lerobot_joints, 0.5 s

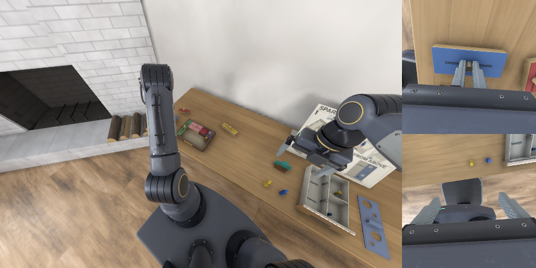R joints -37 9 -6 101 -16 81 36, 356 -104 334, 0 0 -100, 0 -100 0, 110. L joints 28 42 -32 82 11 46 44, 385 573 45, 0 0 -100, 98 18 0, 12. Torso joints 444. Camera 31 45 737, 46 34 -82, 59 -80 0
{"right_j1.pos": -37.5, "right_j2.pos": 9.5, "right_j3.pos": -6.1, "right_j4.pos": 101.2, "right_j5.pos": -16.3, "right_j6.pos": 80.6, "right_j7.pos": 35.6, "right_grip.pos": 100, "left_j1.pos": 27.6, "left_j2.pos": 41.6, "left_j3.pos": -32.0, "left_j4.pos": 81.7, "left_j5.pos": 10.8, "left_j6.pos": 45.9, "left_j7.pos": 44.0, "left_grip.pos": 11, "t1.pos": 443.6}

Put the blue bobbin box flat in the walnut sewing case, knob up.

{"right_j1.pos": -37.5, "right_j2.pos": 9.5, "right_j3.pos": -6.1, "right_j4.pos": 101.2, "right_j5.pos": -16.3, "right_j6.pos": 80.6, "right_j7.pos": 35.6, "right_grip.pos": 100, "left_j1.pos": 22.1, "left_j2.pos": 30.6, "left_j3.pos": -30.5, "left_j4.pos": 86.3, "left_j5.pos": 1.8, "left_j6.pos": 51.7, "left_j7.pos": 30.3, "left_grip.pos": 0, "t1.pos": 443.7}
